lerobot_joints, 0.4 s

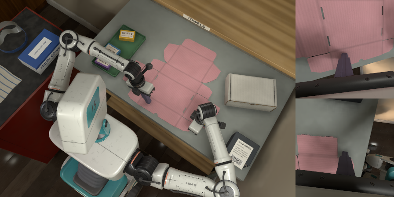R joints 141 70 -125 121 -70 94 -39, 355 -325 18, 0 0 -100, -100 9 0, 0. L joints 113 19 -95 109 112 -67 87, 354 -56 15, 0 -31 -95, -1 -95 31, 0. Torso joints 198. Base. Camera -35 -298 1204, 31 20 -93, 53 -85 0
{"right_j1.pos": 140.5, "right_j2.pos": 70.3, "right_j3.pos": -124.7, "right_j4.pos": 120.8, "right_j5.pos": -69.9, "right_j6.pos": 93.9, "right_j7.pos": -39.0, "right_grip.pos": 0, "left_j1.pos": 113.0, "left_j2.pos": 19.0, "left_j3.pos": -95.4, "left_j4.pos": 109.0, "left_j5.pos": 112.0, "left_j6.pos": -67.0, "left_j7.pos": 87.2, "left_grip.pos": 0, "t1.pos": 198.3, "forward.pos": 0.0, "left.pos": 0.0, "turn_left.pos": 0.0}

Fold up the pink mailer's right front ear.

{"right_j1.pos": 138.8, "right_j2.pos": 69.1, "right_j3.pos": -124.7, "right_j4.pos": 121.5, "right_j5.pos": -70.3, "right_j6.pos": 92.0, "right_j7.pos": -37.5, "right_grip.pos": 0, "left_j1.pos": 112.1, "left_j2.pos": 18.6, "left_j3.pos": -96.5, "left_j4.pos": 109.0, "left_j5.pos": 111.1, "left_j6.pos": -66.3, "left_j7.pos": 87.4, "left_grip.pos": 0, "t1.pos": 197.4, "forward.pos": 0.0, "left.pos": 0.0, "turn_left.pos": 0.0}
